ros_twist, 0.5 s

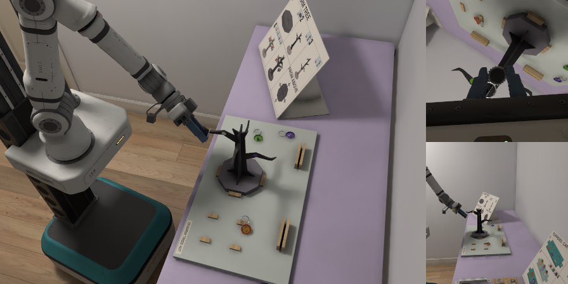R 506 139 970, 80 -15 -59, -29 75 -59, 30. Base. Camera 947 -516 1915, -33 53 -78, 88 47 -6

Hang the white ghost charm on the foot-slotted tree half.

twist: {linear: {x: 0.001, y: 0.000, z: -0.007}, angular: {x: 0.00, y: 0.00, z: 0.00}}
gripper: {position: 0.020}
cmd_vel: {linear: {x: 0.000, y: 0.000}, angular: {z: 0.000}}
